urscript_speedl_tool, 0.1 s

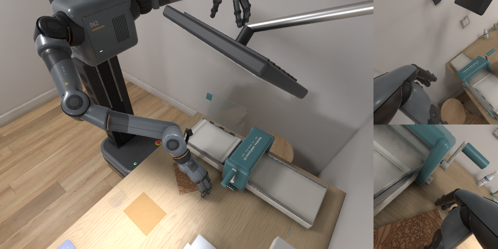R 22 771 400, -6 100 4, 77 7 -63, 96, tips 17 -13 122, 29 106 123, 6 110 124, -18 107 121. L 136 306 778, 0 100 0, -77 0 63, 96, tips 17 13 122, 29 -106 123, 6 -107 125, -18 -107 121. Camera 790, -1 74 67, 100 2 0

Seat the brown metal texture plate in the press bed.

speedl(in_tool([-0.008, -0.117, 0.013, 0.00, 0.00, 0.00]), a=5) # right
rq_move(0) # right
set_thumb([0.000, 0.000, 0.000]) # right
set_index([0.000, 0.000, 0.000]) # right
set_middle([0.000, 0.000, 0.000]) # right
set_ring([0.000, 0.000, 0.000]) # right
speedl(in_tool([0.001, 0.000, 0.000, 0.00, 0.00, 0.00]), a=5) # left
rq_move(0) # left
set_thumb([0.000, 0.000, 0.000]) # left
set_index([0.000, 0.000, 0.000]) # left
set_middle([0.000, 0.000, 0.000]) # left
set_ring([0.000, 0.000, 0.000]) # left
